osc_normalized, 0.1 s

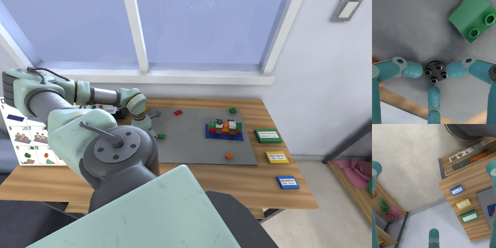R 426 -153 382, 0 0 -100, 0 100 0, 142, tips 0 -82 147, 71 41 147, -71 41 147. L 132 581 16, 0 0 -100, 59 -81 0, 35, tips 0 26 132, 22 -12 133, -22 -12 133. Base. Head 59 46. Camera 65 71 610, 35 60 -72, 86 -51 0

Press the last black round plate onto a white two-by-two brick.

[0.000, 0.000, 0.000, 0.000, 0.000, 0.000, -1.00, 0.000, 0.000, 0.000, 0.000, 0.000, 0.000, 0.000, 0.000, 0.000, 0.000, 0.000, 0.000, 0.000, 0.000, 0.000, 0.53, 0.000, -0.016, 0.003, -0.013, 0.006, 0.000, 0.013, 0.006, 0.000, 0.000, 0.000, 0.000, 0.000, 0.000]
